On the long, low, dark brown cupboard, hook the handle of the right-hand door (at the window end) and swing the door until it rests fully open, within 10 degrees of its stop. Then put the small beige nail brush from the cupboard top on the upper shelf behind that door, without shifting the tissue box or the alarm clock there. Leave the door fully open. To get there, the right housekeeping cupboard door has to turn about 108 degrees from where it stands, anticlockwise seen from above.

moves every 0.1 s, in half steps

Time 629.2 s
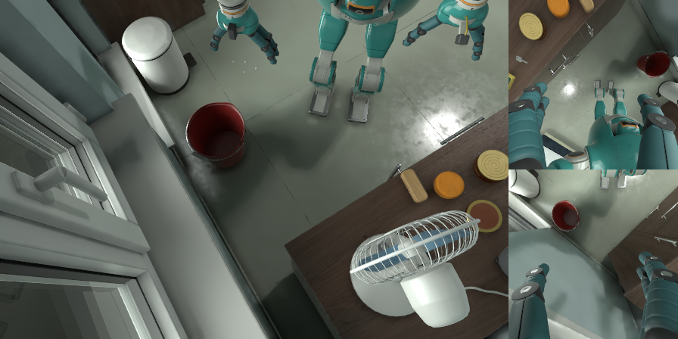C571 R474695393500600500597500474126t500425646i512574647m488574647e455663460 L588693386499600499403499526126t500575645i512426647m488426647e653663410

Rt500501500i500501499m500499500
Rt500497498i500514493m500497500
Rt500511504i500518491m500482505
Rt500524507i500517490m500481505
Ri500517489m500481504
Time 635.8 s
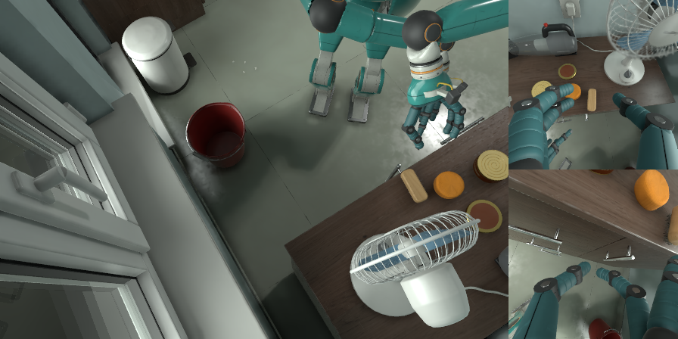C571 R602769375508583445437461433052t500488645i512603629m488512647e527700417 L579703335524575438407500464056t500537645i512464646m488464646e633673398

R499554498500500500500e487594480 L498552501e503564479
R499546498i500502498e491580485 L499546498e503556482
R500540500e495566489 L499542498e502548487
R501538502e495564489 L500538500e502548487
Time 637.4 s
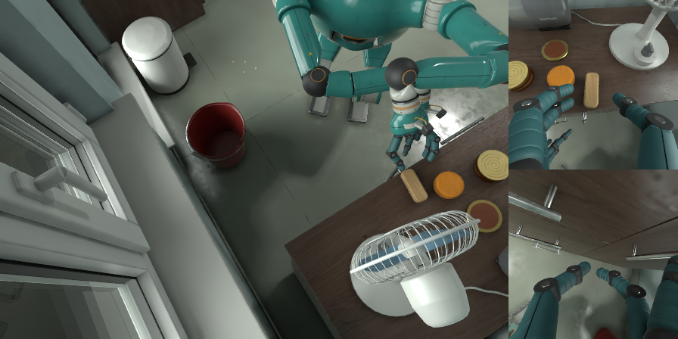C571 R602807375508583445437461433052t500488645i512603629m488512647e524763408 L579740335524575438407500464056t500537645i512464646m488464646e634719385

R500536500e503574493 L500536500e498552485
R500536500e506578494 L501536502e498552485
R500534500e509580495 L499532503e497546488
R500524500e510574496 L499522503e497534492
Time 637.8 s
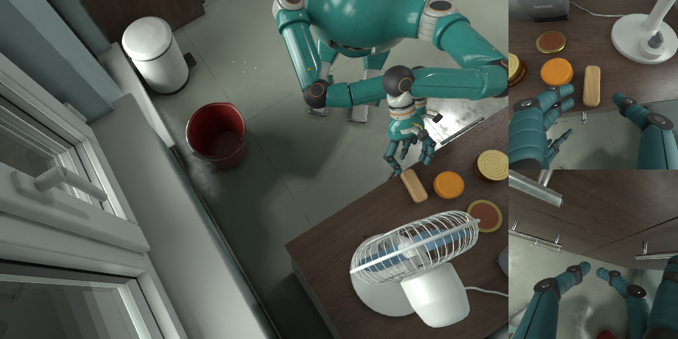C571 R602814375508583445437462433052t500488645i512603629m488512647e525780406 L579748335524575438407500464056t500537645i512464646m488464646e634730382

R500510500e511558503
Re509534506 L501500502
R501500502 L501500502498500501500
hold
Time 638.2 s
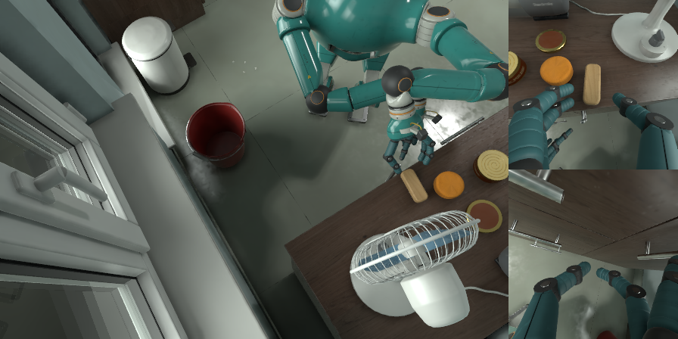C571 R602815375508583445437461433053t500488645i512603629m488512647e527788407 L579749336524574438407500464056t500537645i512464646m488464646e634732382

hold
L500502500
R499502498 L501502497
R497502492 L501508494
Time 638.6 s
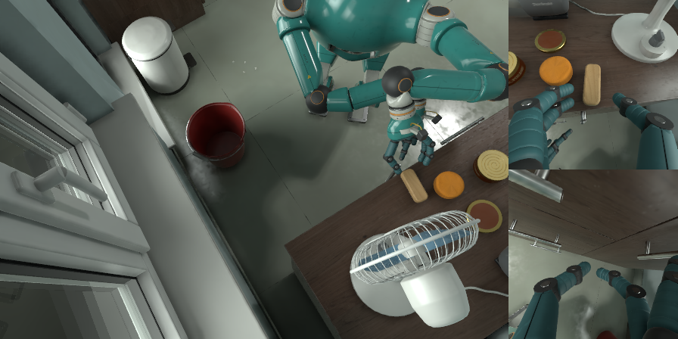C571 R602816375508583445437461433053t500488645i512603629m488512647e527788407 L579749336524574437407500464056t500537645i512464646m488464646e634732382

R497504483 L504518488
R494506471 L507530481
R492508460497500499500 L509538480
R489510455 L507544481
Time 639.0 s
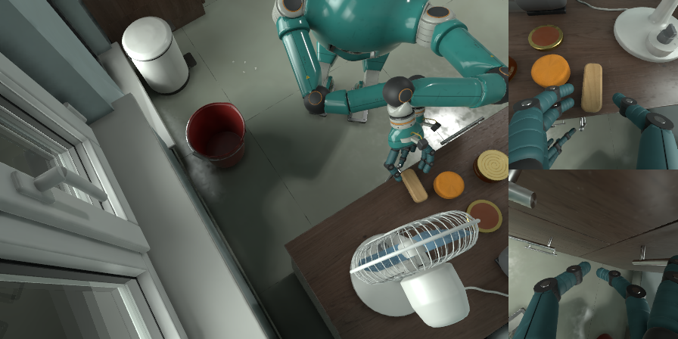C571 R601816369507583444437461433053t500488645i512603629m488512647e525788407 L580755332524574437407500464056t500537645i512464646m488464646e636735381

R486512455 L504542488
R485510460 L503536493
R486510466 L502526496
R489510474 L501518497
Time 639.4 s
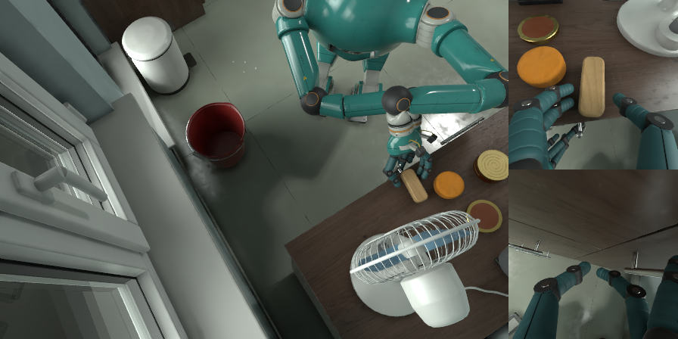C571 R597819359507583444437460433053t500488645i512603629m488512647e522788406 L581763330524574437407500464056t500537645i512464646m488464646e638739380

R491508482 L501510497
R495504489
R496502493
hold
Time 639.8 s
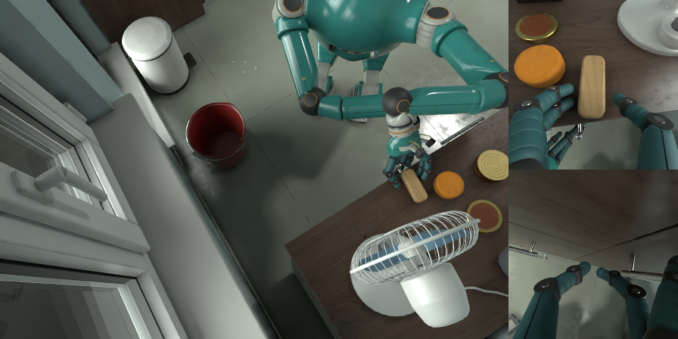C571 R596820357508582444437460433053t500488645i512603629m488512647e521789406 L581764330524574437407500464056t500537645i512464646m488464646e638740380

hold
R495502508502500499500i500505495 Lt500498500i500502500m500502500
R486502516503500501500e483500496 Lt500489500i500511500m500511500
R472502527504500502500 Lt500488500i500512500m500512500
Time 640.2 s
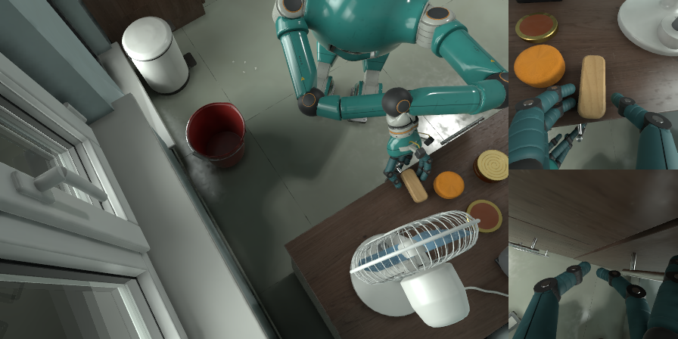C571 R595820360508583445438461432052t500488645i512603629m488512647e520789406 L581764330524574437407500464046t500532646i512469647m488469647e638740380

R461502536504500502500i500504496 Lt500488500i500512500m500512500
R447502544506500501500i500503496 Lt500488500i500512500m500512500
R436502549506502501500 Lt500496499i500503499m500502499
R425502554509500499500i500503497e427506496 Lt500488496i500509497m500507498
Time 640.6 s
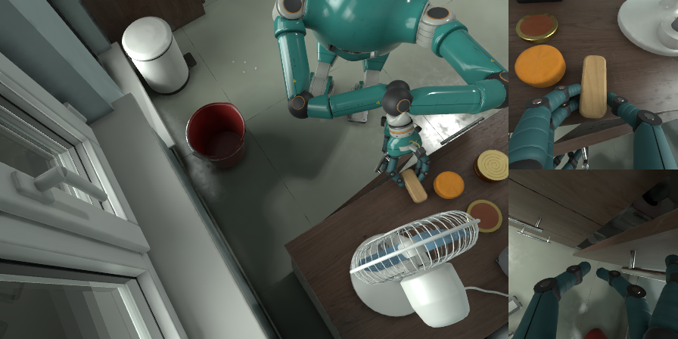C571 R587820369507585448442461429051t500488645i512599631m488512647e512792405 L581764330524574437407500464032t500525646i512476647m488477647e638740380

R415498557513498499500i500505496e408476491 Lt500479490i500516493m500514494
R416494566517492501500i500506495e401452493 Lt500475489i500520493m500518493
R417494568518486503500i500502498e401448500 Lt500475489i500521493m500520493
R415494564519484505500i500499501e404450508 Li500522493
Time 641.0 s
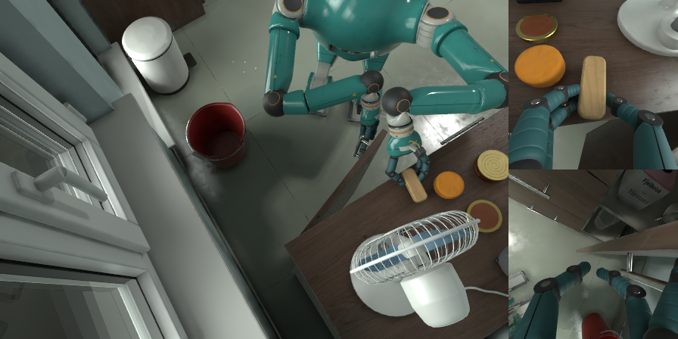C571 R567819384510591459448470420054t500488645i512606625m488512647e491784404 L581764330524574437407500464028t500522645i512476646m488478646e638740380

R410494560520482506500e407462517 Lm500518494
R408494557519482507500i500497502e408480526 Lt500482493i500518495m500514496
R407492551518482506500i500497503 Lt500484494i500516495m500512496
R404492546519478507500i500498501
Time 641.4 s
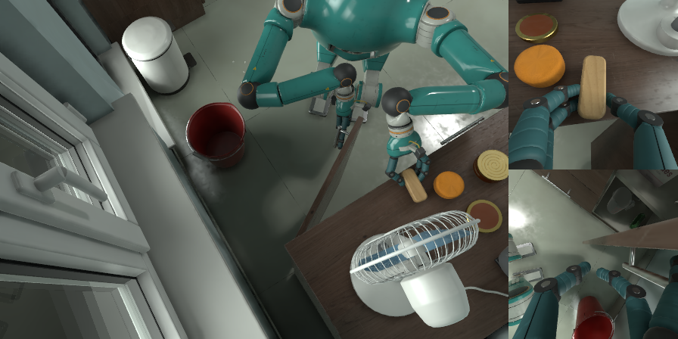C571 R547818397511596473461479410053t500488645i512603628m488512647e471779410 L581764330524574437407500464029t500523645i512476646m488478646e638740380

R400492541517476508500
R400494536516476507500i500501500
R401494531514476508500
R398494525512476509500i500502499
